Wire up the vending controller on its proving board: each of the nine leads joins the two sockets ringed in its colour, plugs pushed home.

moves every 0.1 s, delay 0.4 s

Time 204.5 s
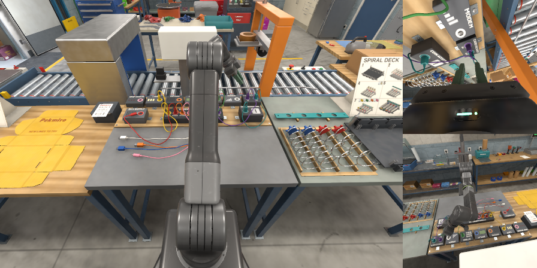C545 R550611461562579504522478595024e499546369 E500545

R464500489513514503500
R464499489513514503500
R464499489512513504500
R465499488513513504500
R465500488513513504500
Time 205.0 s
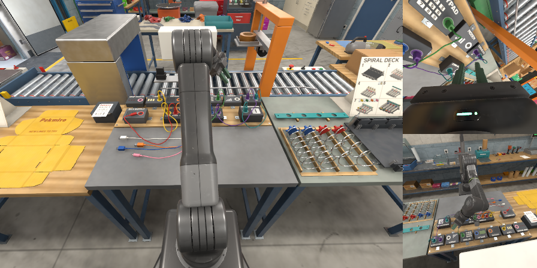C545 R531608455558581508547458578024e490538361 E500545

R464499489512513504500
R464499489512513503500
R465499489513513503500
R465500489513513504500
R465500489513513504500
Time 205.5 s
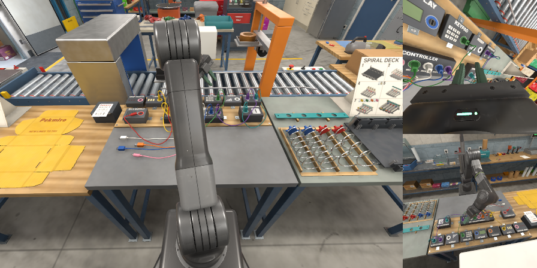C545 R511608450556582514566446552024e482532354 E500545

R465499489513513504500
R465499488512513504500
R465499488512513503500
R465499489513513503500
R466499489513513504500
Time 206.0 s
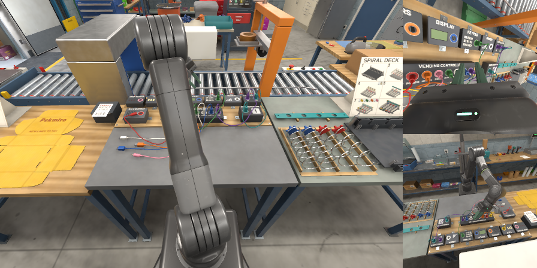C545 R491608445555581520579441519024e475529348 E500545

R466499489513513504500
R466499489513513504500
R466499488512513504500
R466499488512514504500
R466499489513514503500
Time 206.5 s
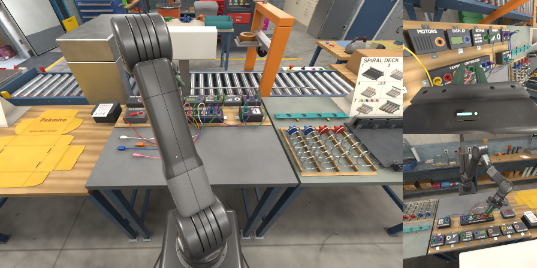C545 R471608439556579526583446484024e466529343 E500545

R466499489513513503500
R466498488513513504500
R466499488513513504500
R466499488512513503500
R466499489512513503500
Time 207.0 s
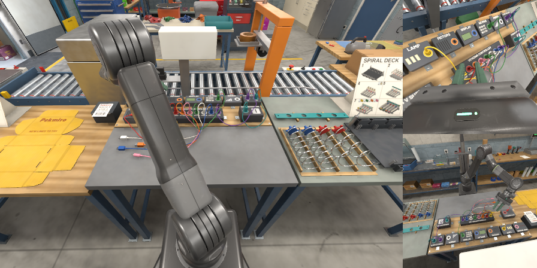C545 R451608433559575530577459452024e457531340 E500545

R466500489513513504500
R467504488513513504500
R469509488512512503500
R472516490511511503500
R477523492509509503500
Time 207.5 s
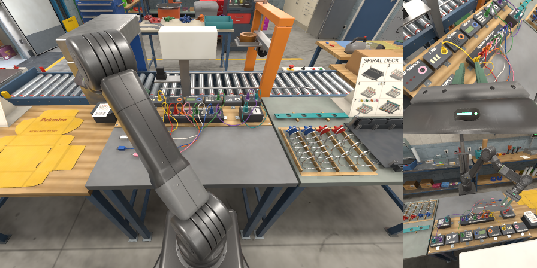C545 R432608428562571533564478426024e446537339 E500545

R484527494506506502500
R490528496503503501500
R496523497
R500515498
R501508499
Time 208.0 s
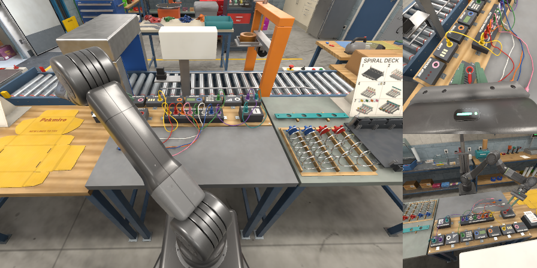C545 R416617423566568534547498412024e435546340 E500545

R501503499501500500500
hold
R501498499
hold
hold
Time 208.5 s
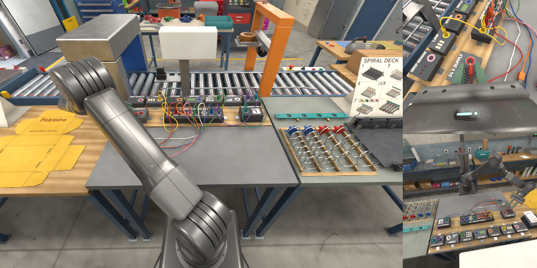C545 R414626422566567534546500411024e432550341 E500545

hold
hold
hold
R502499499
hold
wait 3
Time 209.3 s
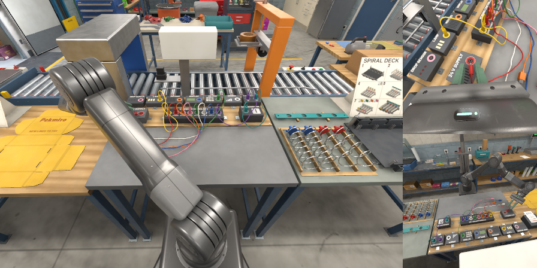C545 R414626422566567534546500411024e432549341 E500545

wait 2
R501504499500501500500
R501510499
R501515499500501500500
R502516499
R502513499
R501508499
hold
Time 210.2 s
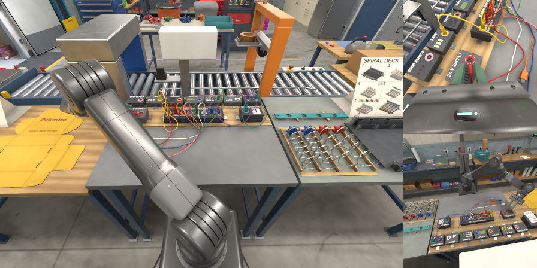C545 R414630422566567533545500411024e431551342 E500545

hold
R501499499500500500476
hold
hold
hold
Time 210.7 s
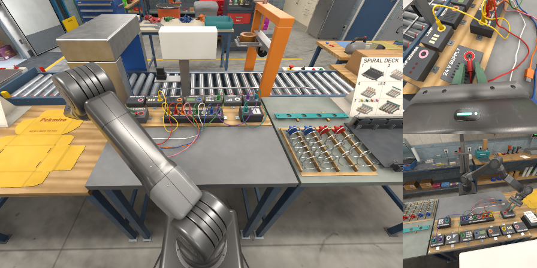C545 R415635422567567533545500411024e430553343 E500545

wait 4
R502494499
R502489500
R502488500500500502500
R502490500499501504500
R502491499497501508500
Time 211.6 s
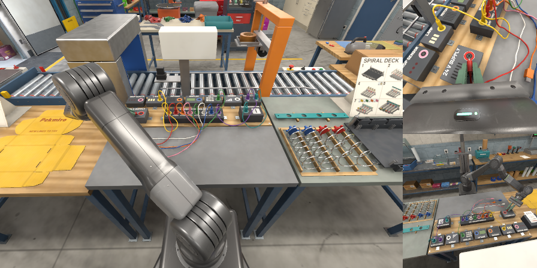C545 R415635422567567533545500411013e430553342 E500545

R501493499496502513500
R501493498495503516500
R500494498494502517500
R501494499494502517500
R502494500494503518500
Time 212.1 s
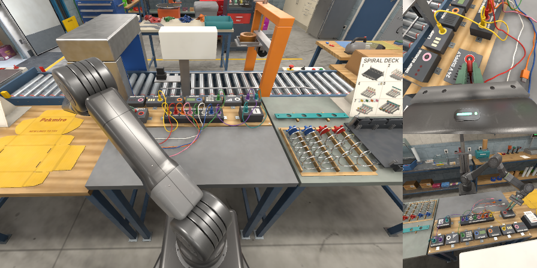C545 R415629422561574530543501410013e435547341 E500545

R503494500494503518500
R503495500494503518500
R504496500494503518500
R504497501494502517500
R504497501494502517500
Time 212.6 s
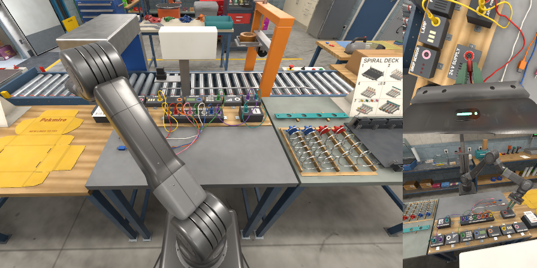C545 R415627422534592519538505407013e445538341 E500545

R505497501494502518500
R505498501494503518500
R505498501494503518500
R505498501494502517500
R505498501494502517500
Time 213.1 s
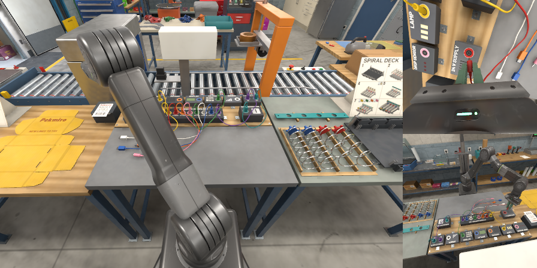C545 R417625423502600507531506405013e456533342 E500545

R505498501494503518500
R505498501494503518500
R505498501494502518500
R505499502494502517500
R505500502494502516500
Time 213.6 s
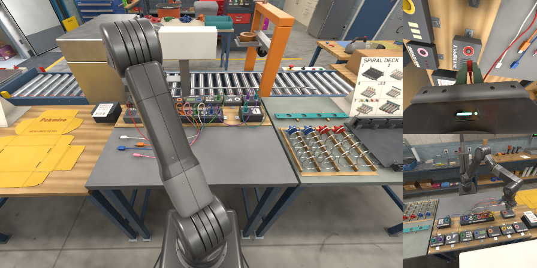C545 R419625424469595497525505403013e466531346 E500545

R505501501495502514500
R505503501496502510500
R505505501498501506500
R504506500
R502506499
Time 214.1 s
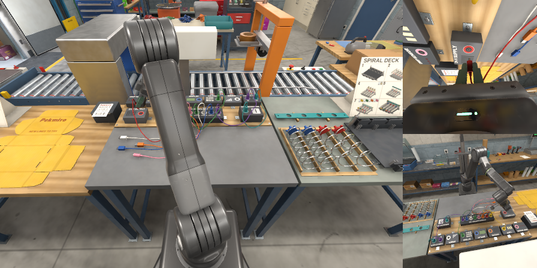C545 R421625425440580489519501402013e474533352 E500545

R501504499
hold
hold
hold
hold
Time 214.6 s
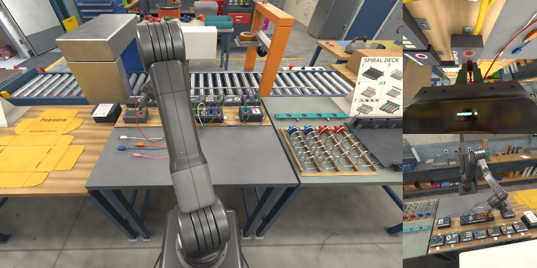C545 R423628426434574488518500402013e475534354 E500545

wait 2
R500503499
R499506499499500501500
R499507498
R499506499
R500507499
R500509499
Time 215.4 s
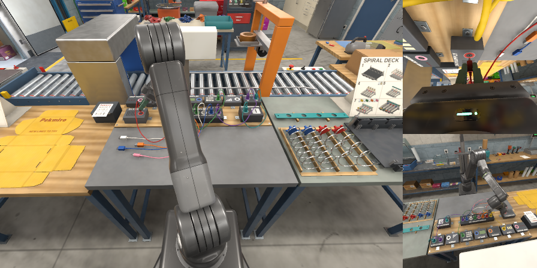C545 R422630426434574488518499402013e475535355 E500545

R500511499
R500513499
R500511499
hold
hold
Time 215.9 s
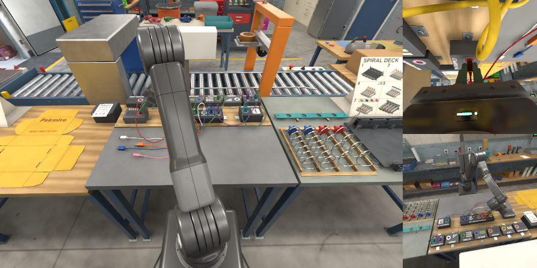C545 R422633426433573487518500402013e474537357 E500545

R500504499500500499500
R501499499
R501498499500500500500
hold
hold
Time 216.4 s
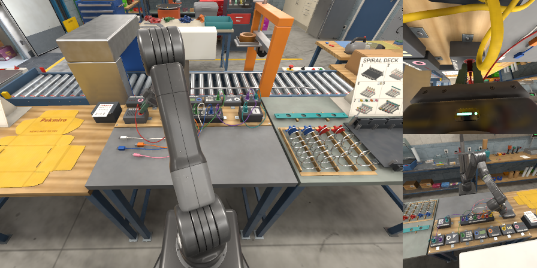C545 R422633426432573488518500402013e475537358 E500545

hold
hold
R501498499500500500511
hold
hold
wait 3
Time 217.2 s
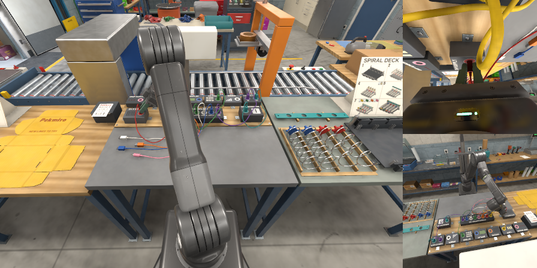C545 R422633426433573487518500402013e475537357 E500545

R502496499
R505491499
R507487499501500500500
R508486499502499500500
R508486497504496500500
R508487495506494500500
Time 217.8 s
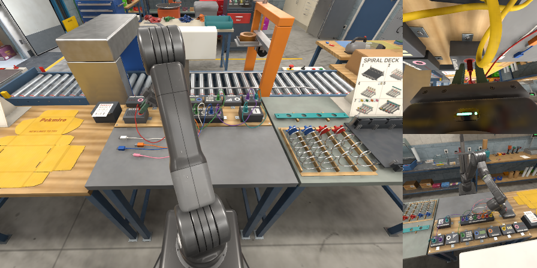C545 R423632426432573487518500402024e476536356 E500545

R507488494509492500500
R507488492512489501500
R507489490513488501500
R506490489513487500500
R505492487514487500500
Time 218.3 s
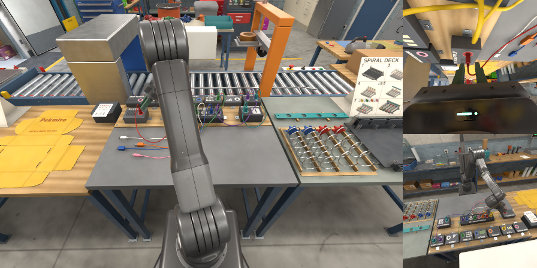C545 R427625425433574489525507403024e478531352 E500545

R504494486514487500500
R504495485513487500500
R503496485513488500500
R502497485514488500500
R502498484514487500500
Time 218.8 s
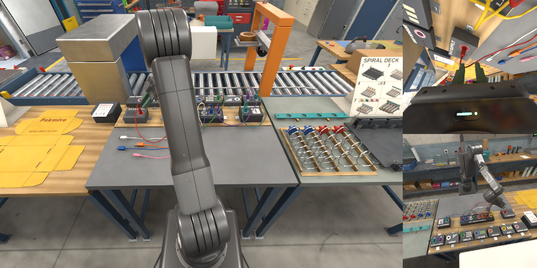C545 R430620419435576492546531417024e480525344 E500545

R501499485513487501500
R501500485513487501500
R501500484514487500500
R500500484514488500500
R500500484513488500500
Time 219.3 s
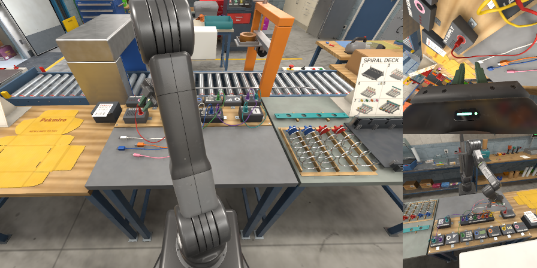C545 R431619411437577497564550441024e481521336 E500545

R501500485513487500500
R501499485514487500500
R500500484514487501500
R500500484513487501500
R500500485513488500500
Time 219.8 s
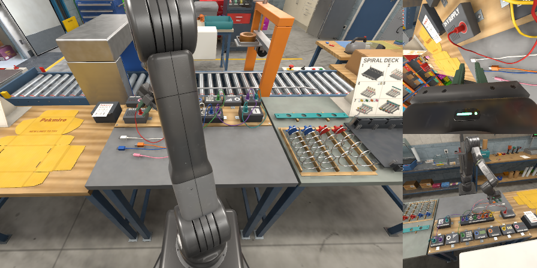C545 R430619403437577501574561473024e483517328 E500545

R500500485514488500500
R501500484514487500500
R501500484513487500500
R500500484513488500500
R500500485514488501500
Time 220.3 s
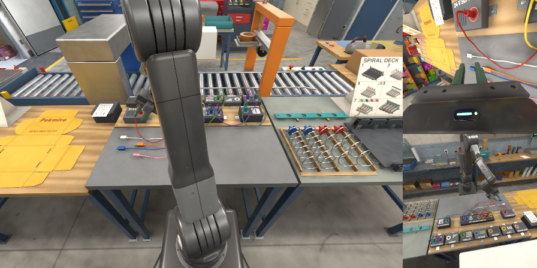C545 R430620395435576506576564508024e484514321 E500545

R500500485513487501500
R500500485513487500500
R500501484514487500500
R500502484514487500500
R500502485513487500500
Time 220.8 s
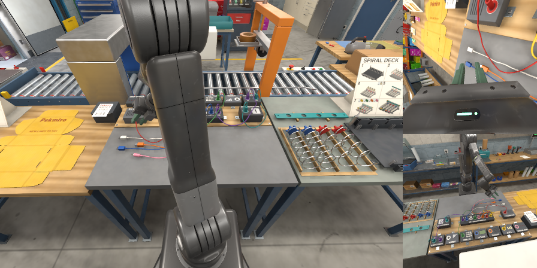C545 R430620387433574510570558542024e486512315 E500545

R500503485513488501500
R500504486514488501500
R501505486514487500500
R500507486513487500500
R500508488513487500500
